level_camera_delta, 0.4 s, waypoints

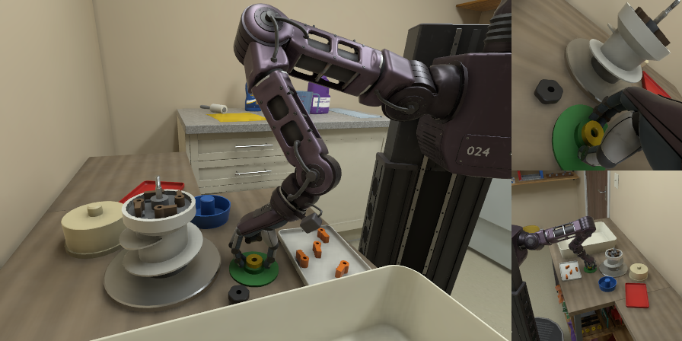R 8 322 404, 0 100 0, -98 0 18, 32, tips 13 15 104, 20 60 105, 5 60 105, -9 35 48, -18 34 44. Base. Camera 1139, 1 34 94, 100 -4 0

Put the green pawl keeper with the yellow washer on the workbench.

R500500500499500500504t500497500i500503500m500503500r500500500l500500500 B500500500
